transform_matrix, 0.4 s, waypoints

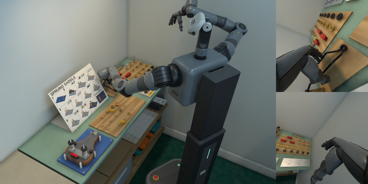R 551 -254 500, 0 0 -100, 100 0 0, 96, tips 17 -13 122, 29 106 123, 6 107 125, -18 107 121. L 735 237 46, 33 19 -93, -49 87 0, 62, tips 17 -8 124, 27 -86 125, 6 -86 124, -13 -40 67. Base. Camera -789 953 1287, 65 -44 -62, -54 -84 3
right matrix: 0.001 1.000 0.000 0.551 1.000 -0.001 0.000 -0.254 0.000 0.000 -1.000 0.500; gripper: 0.096; thumb: 0.017 -0.013 0.122; index: 0.029 0.106 0.123; middle: 0.006 0.107 0.125; ring: -0.018 0.107 0.121
left matrix: -0.808 -0.489 0.327 0.735 -0.452 0.872 0.187 0.237 -0.377 0.003 -0.926 0.046; gripper: 0.062; thumb: 0.017 -0.008 0.124; index: 0.027 -0.086 0.125; middle: 0.006 -0.086 0.124; ring: -0.013 -0.040 0.067
base: 0.000 0.000 0.000

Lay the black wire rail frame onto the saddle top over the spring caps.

right matrix: 0.001 1.000 0.000 0.551 1.000 -0.001 0.001 -0.253 0.001 0.000 -1.000 0.501
left matrix: -0.808 -0.489 0.328 0.734 -0.452 0.872 0.188 0.236 -0.378 0.003 -0.926 0.030
